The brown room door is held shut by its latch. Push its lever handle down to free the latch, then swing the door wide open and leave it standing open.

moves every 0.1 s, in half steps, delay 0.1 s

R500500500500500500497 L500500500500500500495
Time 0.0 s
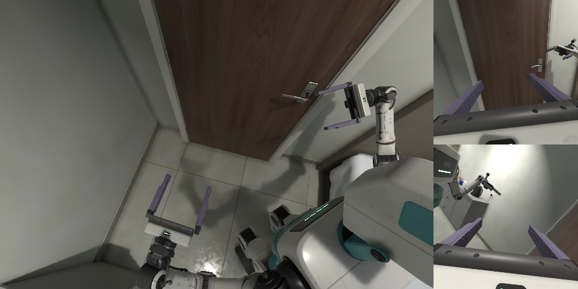C567 R606660355404507473473459587128e692701317 L483657285529507595596497471128e496718202

R499500502498502499500 L503496499499500502500
R495498504498506496488 L506492499496500502481
R491498506497510491500 L512484501491498503500
R486498510496516485489 L517472500485498504464
R483498515494522481500 L522462500483498508500
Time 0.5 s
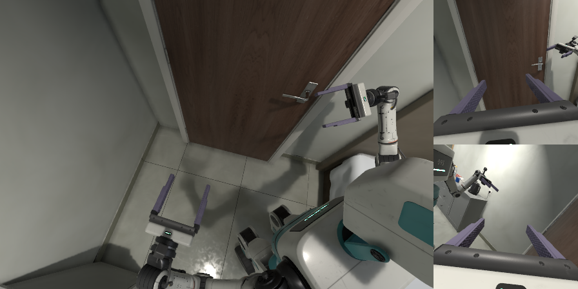C567 R604660356403513480477463590105e694699317 L485654285528514595596497472092e490712200

R482498519493526478489 L526458498480496508483
R482500519494526477500 L527458496480496508500
R484502520494526477489 L526460494480496508483
R484504523495526475500 L526462491478494507500
R484506523498524474489 L524462490478492507482
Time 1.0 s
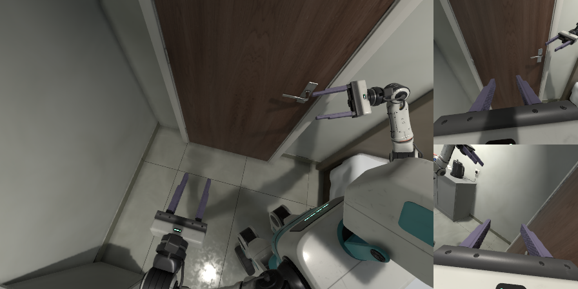C567 R600660362406534502492472596083e703685318 L492643284522535591597499477058e475688193

R487510523499522473500 L522464486478490507500
R490512522502522472489 L520468482477490506483
R491514523504524473500e500440517 L516474480477488506500
R495516525504524473490e476478532 L513478477477484506486
R495518528504522473500e459498542 L511484474479480505500e566364412
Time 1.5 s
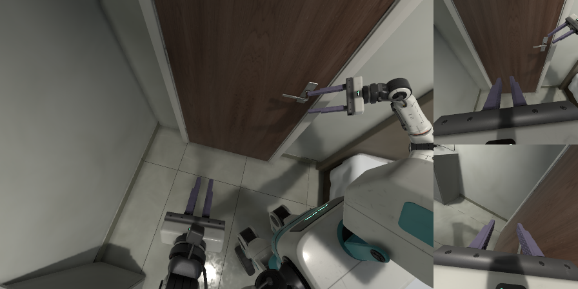C567 R597664368421557522505471595051e704669323 L497635278509556582599501489006e477650171

R495520528506520473496 L509492472481478504494
R495522528509520472500 L505498467481478504500
R497522529512522472500 L502504462481478504500
R501524530512522472500 L499510456483476503500
R501524530514520473500 L498516450486476503500
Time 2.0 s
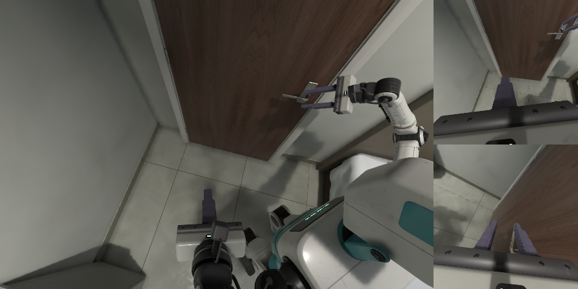C567 R596670376444572541515460590047e691669335 L499635269489570571599505510000e491630160

R501526530515520474500 L496520446486476503500
R503528531515520474500 L494524445486476503500
R506526531516518477500 L494526445487476501500
R505524528516518480500 L495524448489478502500
R504518522513514485500 L495520458492482502500
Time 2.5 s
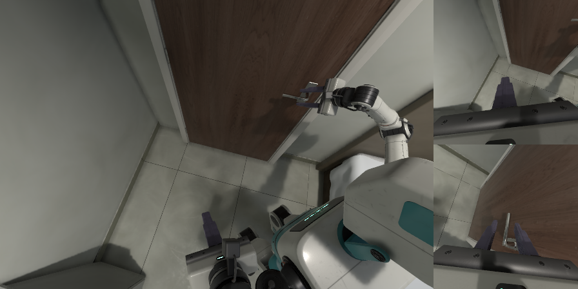C567 R597677385469574560520444580047e680669341 L497641254473577559595509531000e496630155

R503512514508508488500 L495514472494488501500
R502506508505504493500 L497508486496494499500
hold
hold
R500502500
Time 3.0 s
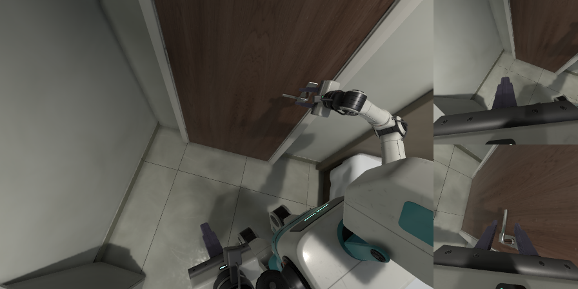C567 R597678387476573564520439577047e677669342 L497643250470578555593510537000e498631153

R497510508
R496520517
R491536530
R486548541
R484552545 L500500500
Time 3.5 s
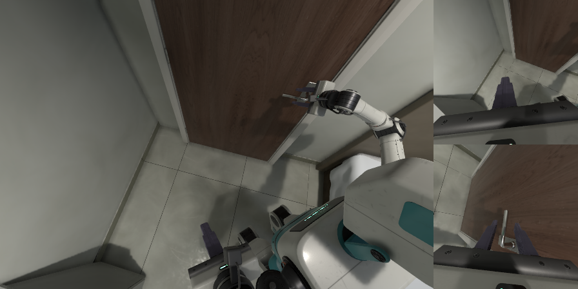C567 R595687394476573564520439577047e677672341 L497643250470578555593510536000e498631153

R485548543
R488540535
R490534529
R492524522500502500500
R495516511
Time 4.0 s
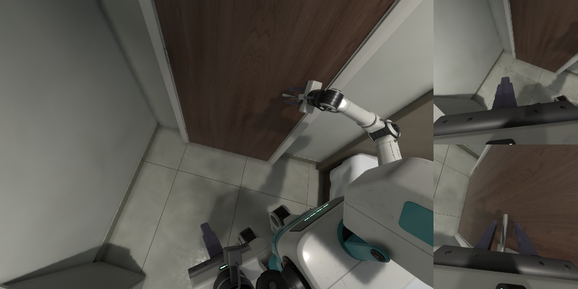C567 R592696402477573564520440577047e675676341 L497643250470578555593510536000e498631153

R497506505
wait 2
R501498498500500500460
R501500498500500500460
R500500500500500500460
hold
R500500500500500500460
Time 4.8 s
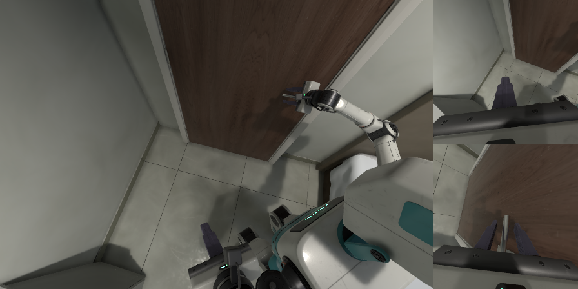C567 R592697403477573564520440577030e675676341 L497643250470578555593510536000e498631153

hold
hold
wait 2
R502502501499500494500
R503508499498500489500
R506520499494500477500
